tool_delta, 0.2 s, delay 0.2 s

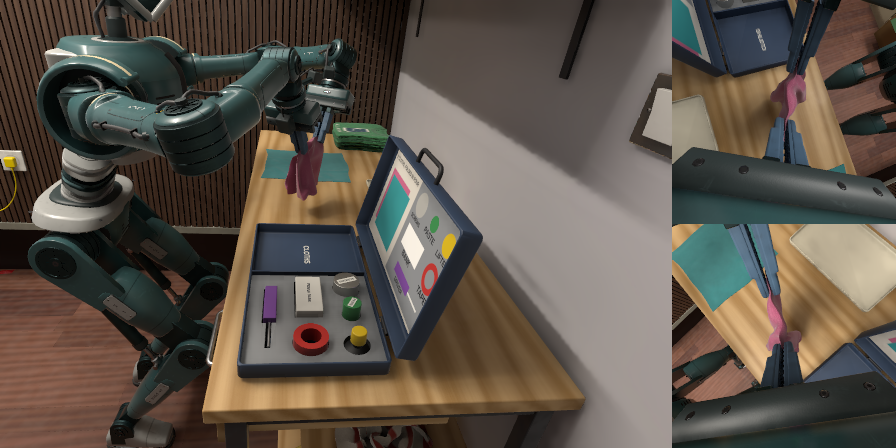R -54 292 900, 19 89 42, 91 0 -41, 3. L -17 290 985, -19 88 -44, -91 1 40, 4. Base. Camera 474, 4 47 88, 100 -8 0

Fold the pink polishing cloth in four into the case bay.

R433602453520500462497 L583430532520500464501 B500500500
